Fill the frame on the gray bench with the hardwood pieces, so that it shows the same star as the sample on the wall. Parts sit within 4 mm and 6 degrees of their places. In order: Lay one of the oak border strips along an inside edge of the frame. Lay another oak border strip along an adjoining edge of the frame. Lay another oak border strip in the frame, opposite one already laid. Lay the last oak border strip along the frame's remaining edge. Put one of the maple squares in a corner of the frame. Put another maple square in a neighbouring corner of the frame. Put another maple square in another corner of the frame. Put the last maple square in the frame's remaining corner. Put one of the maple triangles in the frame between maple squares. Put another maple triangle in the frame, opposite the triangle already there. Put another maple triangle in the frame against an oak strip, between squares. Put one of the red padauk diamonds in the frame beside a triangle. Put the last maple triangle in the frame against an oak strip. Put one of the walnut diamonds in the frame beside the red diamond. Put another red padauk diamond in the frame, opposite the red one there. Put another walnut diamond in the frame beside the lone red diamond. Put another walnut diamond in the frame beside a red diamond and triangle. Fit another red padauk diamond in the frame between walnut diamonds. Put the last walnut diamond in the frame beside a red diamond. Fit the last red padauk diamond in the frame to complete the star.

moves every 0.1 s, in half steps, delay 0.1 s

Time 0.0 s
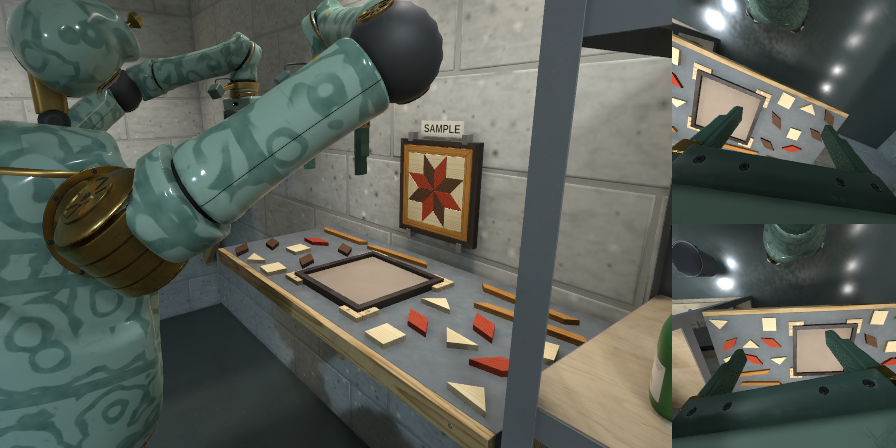C515 R499528428500600499428500569110e515489360 L449527496501600500427501569110e378489499

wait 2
Re500498500 Le500498500
Re502494500 Le498496502
Re502492498 Le498492502
R498500498e502488498 L498502498e496490502
Re502486498 Le496490502
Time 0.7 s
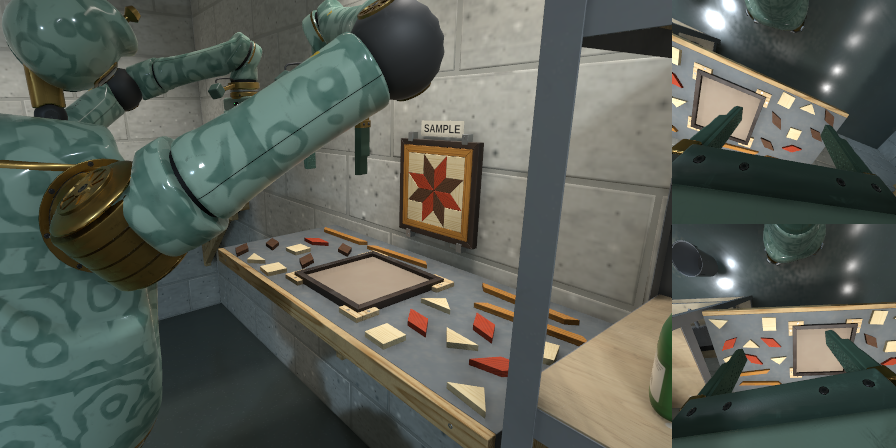C515 R499528428500600499428500569110e515488360 L449527496501600500427501569110e378488499

R500502500e501482496 Le496486502
Re502482498 Le498484502
Re502480498 Le496482502
Re502480498 Le496482502
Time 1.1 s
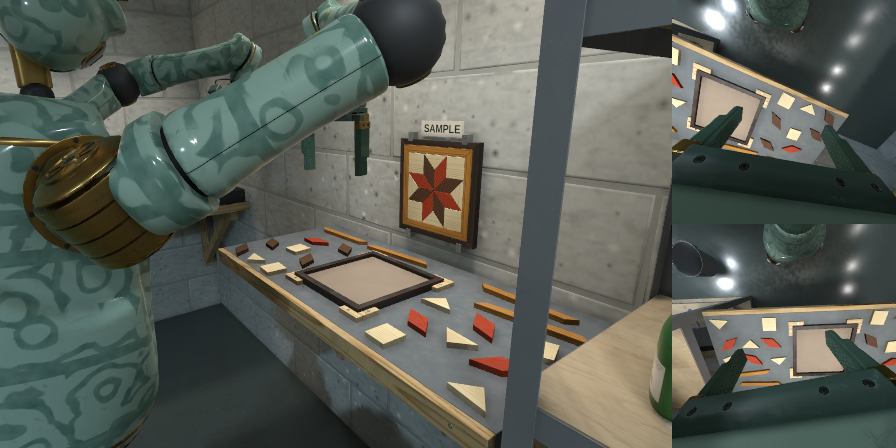C515 R499528428499600499428500569110e516484359 L449527496501600500427501569110e378485499

Re502480498 Le496482502
Re502478498 Le496482502
R500498500e502476498 Le496480501
Re500476498 Le496480501
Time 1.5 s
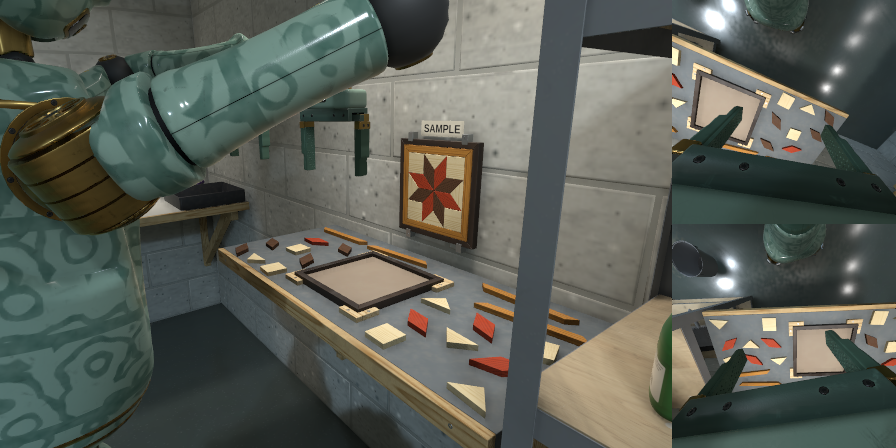C515 R499528428500600499428500569110e516480359 L449527496501600500427501569110e377481499

Re500478498 L500498498e498482500
Re500482498 Le498484500
R500498498e502484498 Le498484500
R498496498e500486498 L498498498e498486500
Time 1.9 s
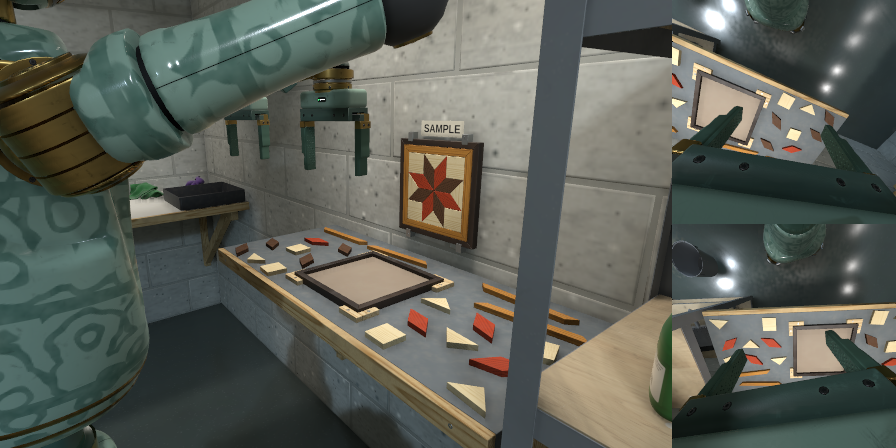C515 R499528428500600499428500569110e516475358 L449527496501600500427501569110e377478499

Re500486498 Le498488500
hold
Re500492498 Le498492500
hold
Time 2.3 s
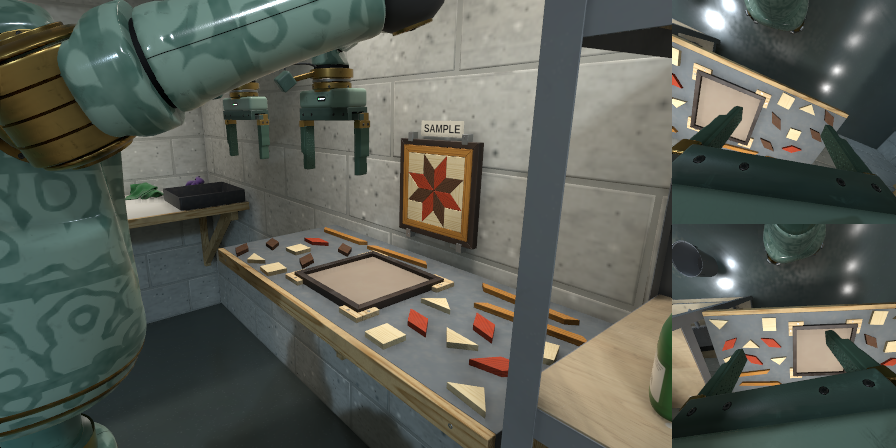C515 R499528428500600499428500569110e516473358 L449527496501600500427500569110e376475499

hold
hold
hold
hold
B501501500
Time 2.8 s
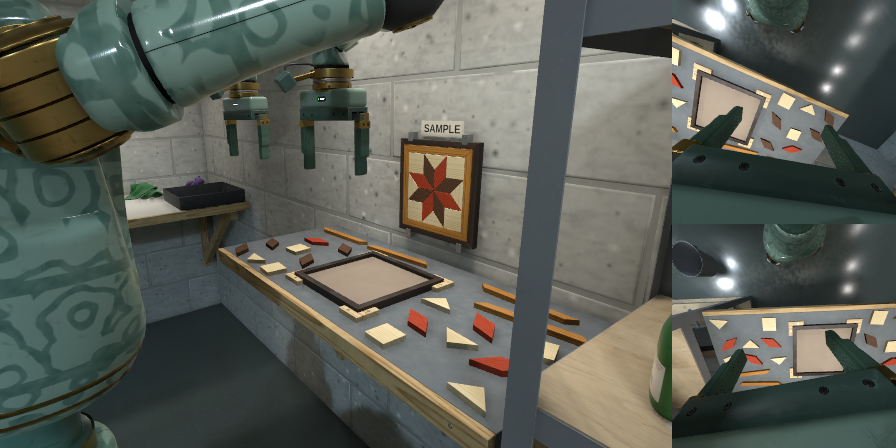C515 R499528428500600499428500569110e516472358 L449527496501600500427501569110e376475499

B503502499
B505503498
B507504497
B509505497
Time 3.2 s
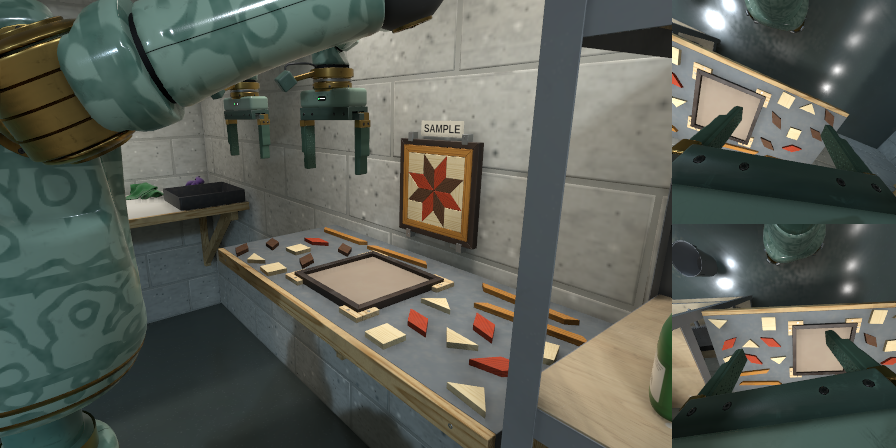C515 R499528429500600499428500569110e516472359 L449527497501600500428501569110e377475501

B511506496
B514507495
B516509495
B517510494
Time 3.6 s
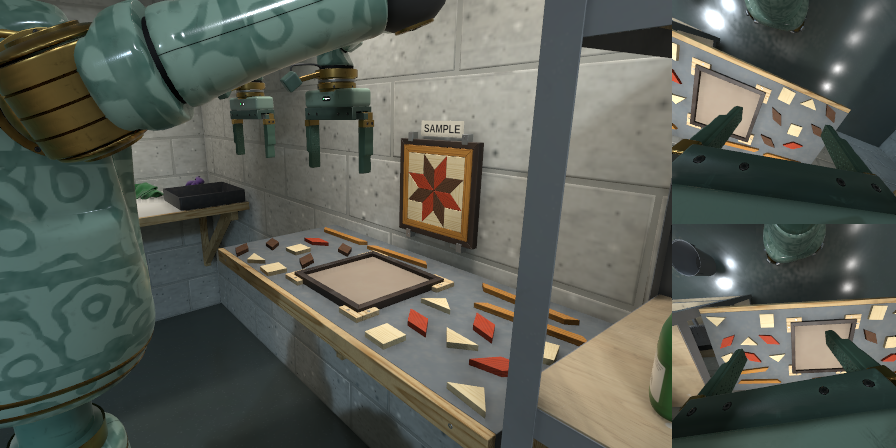C515 R501528433500600499429500570110e517472362 L452527501501600500428501570110e380475506

B519511493
B521512493
B523513493
B524513492
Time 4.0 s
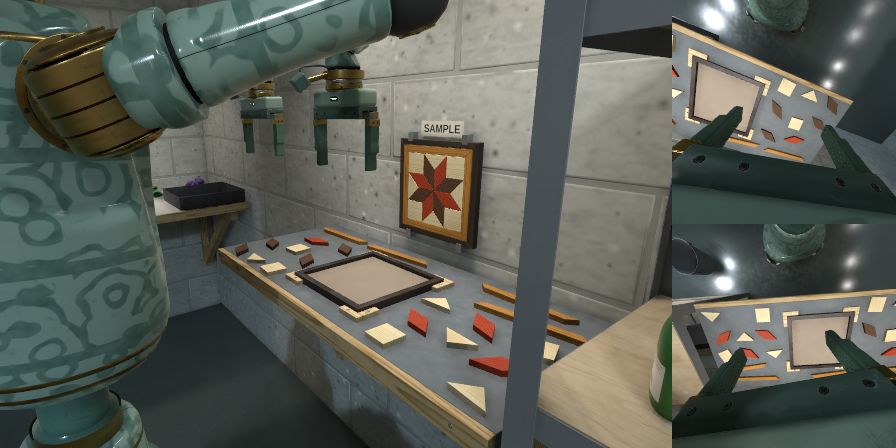C515 R504528439500600499430500572110e519472369 L457527509501600500430501571110e384475515

B525514491
B526515491
B527515491
B527515490
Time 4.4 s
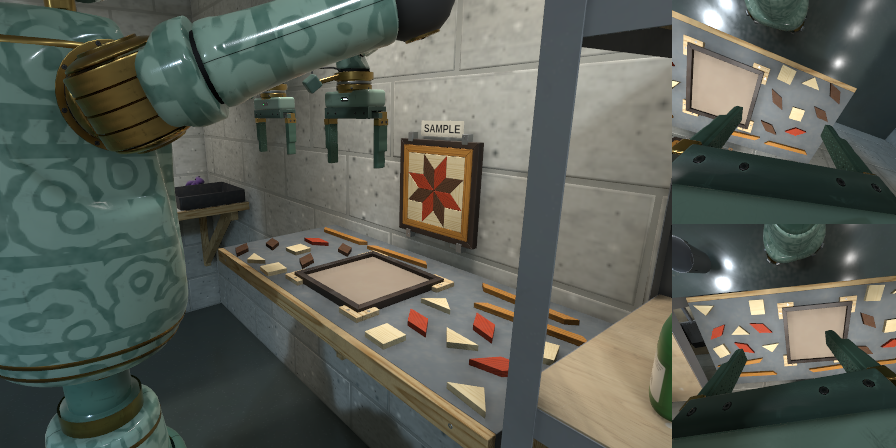C515 R509528448499600499432500573110e522472377 L463527519501600500431501573110e391475526

B528516490
B529516490
B529516490
B529516490
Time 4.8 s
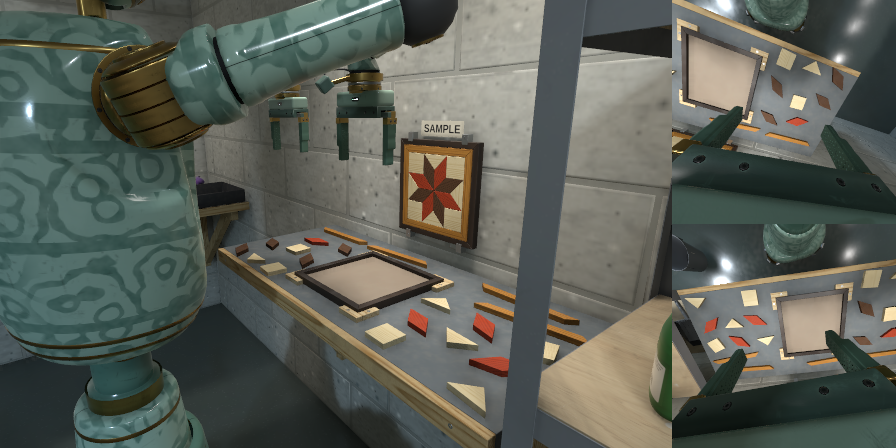C515 R514528458499600499434500575110e525472386 L470527530501600500434501575110e398475539

B529516490
B528516491
B527516491
B527515491
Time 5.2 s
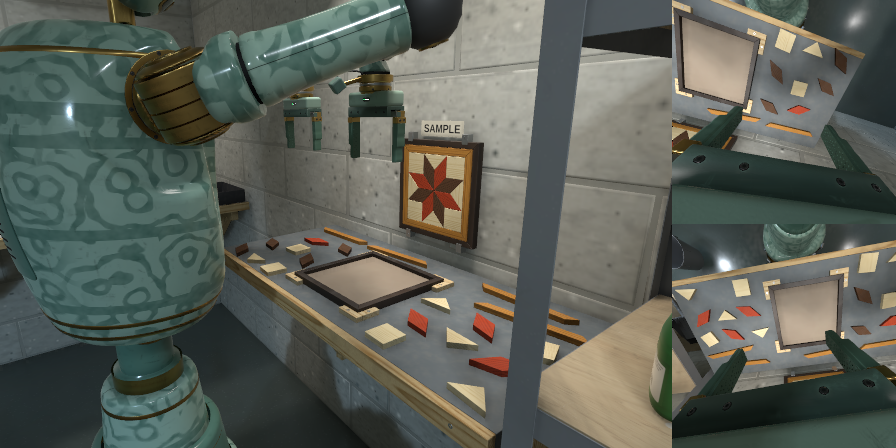C515 R520528468499600499436500577110e529472396 L478527541501600500436501577110e406475552

B527514491
B525514491
B524514491
B523513492
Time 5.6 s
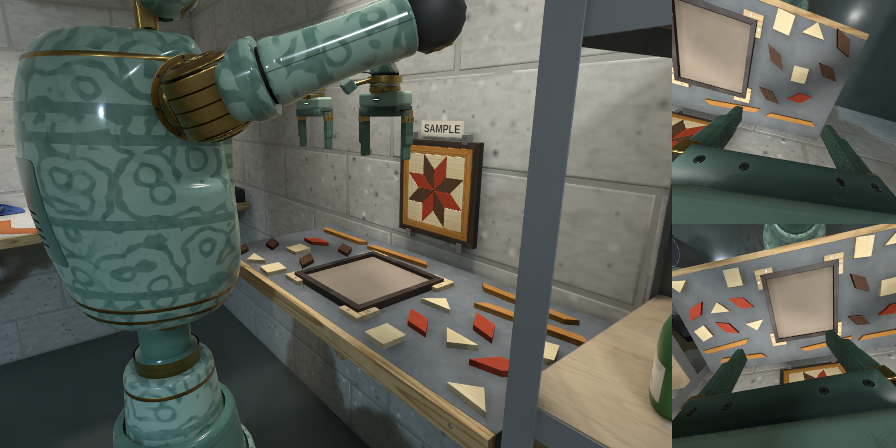C515 R526528476499600499438500579110e533472404 L486527550501600500438501578110e414475564

B521512493
B519511493
B518510494
B516509495
